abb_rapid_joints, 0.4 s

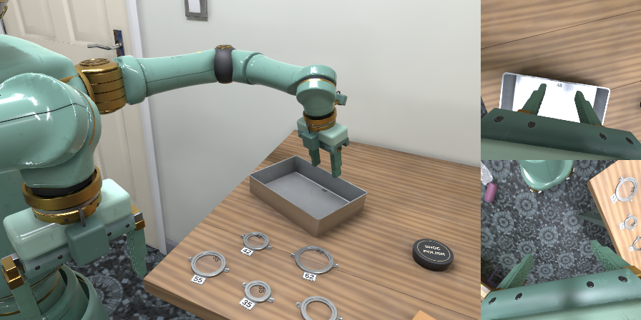R joints 125 19 -95 93 -106 110 -133, 502 -46 171, 0 0 -100, 15 99 0, 110. L joints 107 78 -90 93 -141 111 52, 508 544 76, 9 25 -96, 95 -30 1, 55. Torso joints 208. Camera 828 -180 510, -55 69 -48, 78 62 0
T_ROB_R: MoveAbsJ [124.5,18.8,-95.1,93.4,-106.3,110.2,-133.1], vmax, fine, tool0;
T_ROB_R: g_MoveTo 110.0;
T_ROB_L: MoveAbsJ [106.6,77.5,-90.3,93.1,-140.9,110.7,52.0], vmax, fine, tool0;
T_ROB_L: g_MoveTo 55.3;
Set_torso [207.8];

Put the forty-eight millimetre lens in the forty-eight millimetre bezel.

T_ROB_R: MoveAbsJ [124.5,18.8,-95.1,93.3,-106.3,110.2,-133.1], vmax, fine, tool0;
T_ROB_L: MoveAbsJ [103.9,77.3,-90.3,93.2,-140.1,107.4,54.7], vmax, fine, tool0;
